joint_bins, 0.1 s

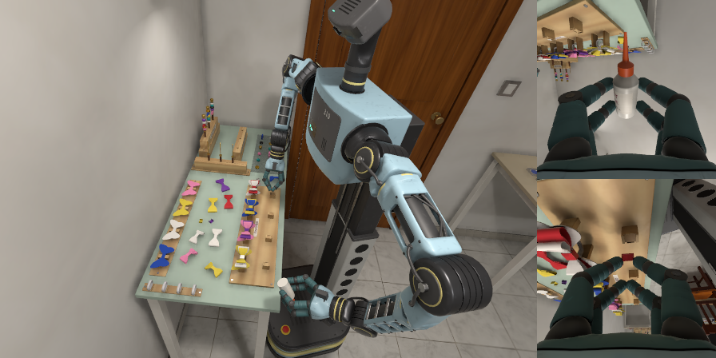R joints -50 79 -23 129 -157 24 87, 173 -236 91, 17 37 -91, -92 39 -1, 12, tips 18 -12 132, 19 16 132, -19 7 130, -19 -6 130. L joints 17 86 -103 107 -124 -57 75, 254 290 168, 71 -64 -31, 67 74 0, 27, tips 19 21 131, 19 -23 131, -19 -22 131, -19 21 131. Torso joints 887. Base. Camera 459 689 963, -21 -73 -65, -97 22 7

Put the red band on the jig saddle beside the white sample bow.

133 124 124 124 132 128 120 0 128 128 128 128 128 128 128 128 128 128 128 128 128 128 128 128 128 128 128 29 128 128 128 128 128 128 128 128 128 128 128 128 128 128 128 128
